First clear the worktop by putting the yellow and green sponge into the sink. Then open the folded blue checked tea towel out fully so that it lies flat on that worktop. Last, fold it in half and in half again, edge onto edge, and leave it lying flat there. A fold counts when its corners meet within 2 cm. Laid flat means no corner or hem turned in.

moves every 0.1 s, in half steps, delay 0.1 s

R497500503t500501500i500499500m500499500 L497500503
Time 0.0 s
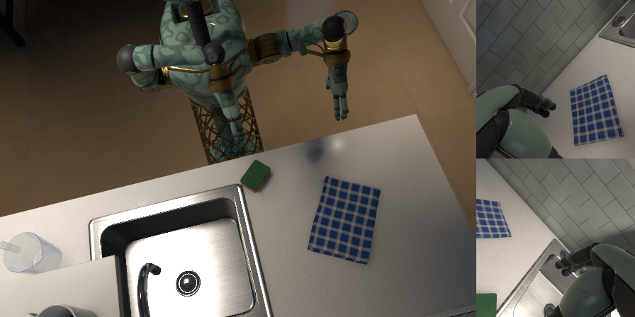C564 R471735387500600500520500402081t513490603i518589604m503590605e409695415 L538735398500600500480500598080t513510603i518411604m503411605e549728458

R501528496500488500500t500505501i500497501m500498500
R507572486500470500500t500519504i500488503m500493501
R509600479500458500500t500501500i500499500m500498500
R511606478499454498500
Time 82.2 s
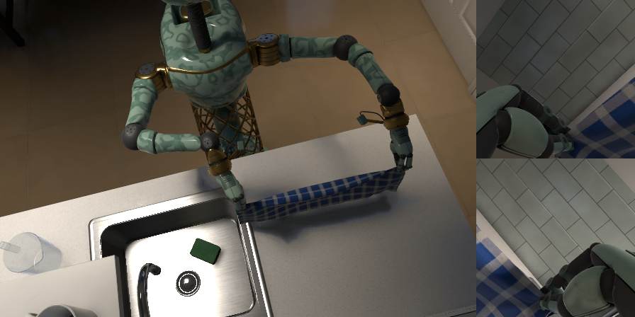C564 R470765336515592462533460415000t513533605i518541605m504541605e400736383 L581765359511591461474541588000t512468605i519458606m505459605e551742448

R504516468 L500516469
R502512485498500501500 L500512485
hold
R495498505 L491496506
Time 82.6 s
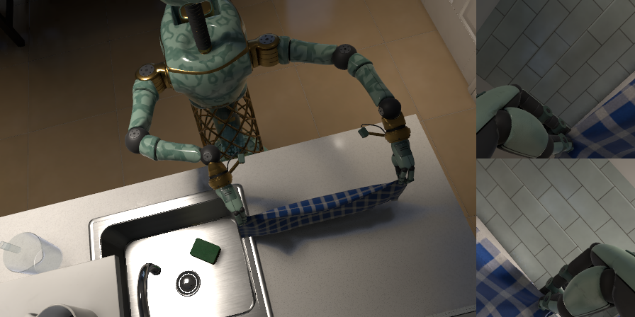C564 R471768328515591461533458415000t513533605i518541605m504541605e401739382 L582768351511591460474542587000t512468605i519458606m505459605e549742441

hold
hold
hold
hold
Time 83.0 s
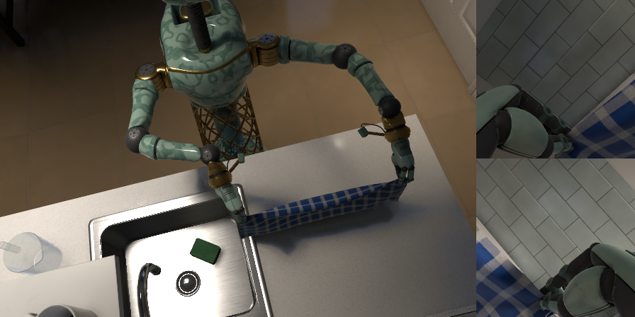C564 R471767329515591460533458416000t513533605i518541605m504541605e401739382 L581767352511591459474542587000t512468605i519458606m505459605e549741441

L496500501
R497500503 L499500502
R497500503
hold
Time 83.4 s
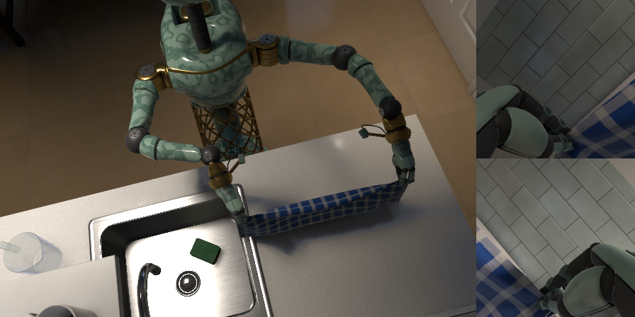C564 R471768328515591461533458416000t513533605i518541605m504541605e402739382 L582768351511591459474542587000t512468605i519458606m505459605e549742440

L493498504
hold
hold
hold
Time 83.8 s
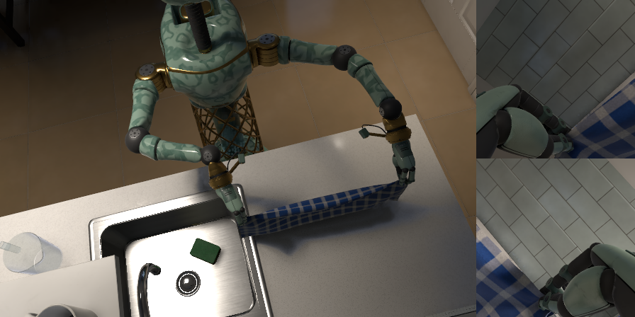C564 R471768328515591461533458416000t513533605i518541605m504541605e402739382 L582767351511591459474542587000t512468605i519458606m505459605e549742440

hold
hold
hold
hold
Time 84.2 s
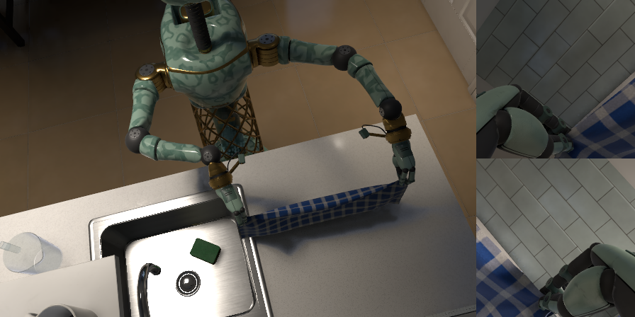C564 R471768328515591461533458416000t513533605i518541605m504541605e402739382 L582768351511591459474542587000t512468605i519458606m505459605e549742440

hold
hold
hold
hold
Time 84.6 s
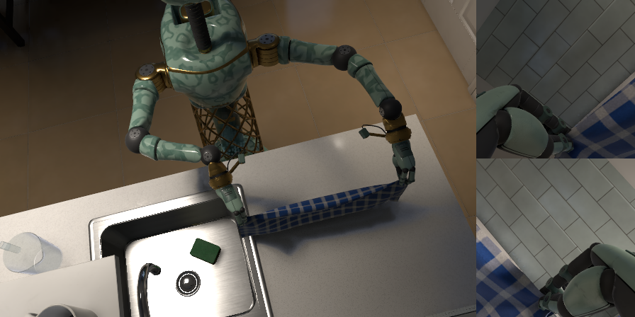C564 R471768328515591461533458416000t513533605i518541605m504541605e402739382 L582768351511591459474542587000t512468605i519458606m505459605e549742440

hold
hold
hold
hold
